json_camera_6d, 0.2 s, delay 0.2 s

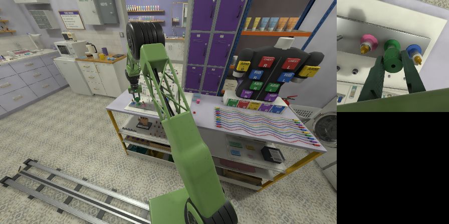R -281 -109 1022, -2 75 66, -98 12 -16, 31. Base. Head -16 40. Camera 1495, 0 -77 -64
{"arm": {"position": [-0.281, -0.109, 1.022], "rotation": [0.206, 0.647, -0.734, -0.978, 0.125, -0.165], "gripper": 0.031}, "base": [0.000, 0.000, 0.000], "head": [-0.273, 0.697]}

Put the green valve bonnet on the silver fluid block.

{"arm": {"position": [-0.281, -0.104, 1.025], "rotation": [0.205, 0.670, -0.713, -0.978, 0.118, -0.171], "gripper": 0.028}, "base": [0.000, 0.000, 0.000], "head": [-0.274, 0.697]}
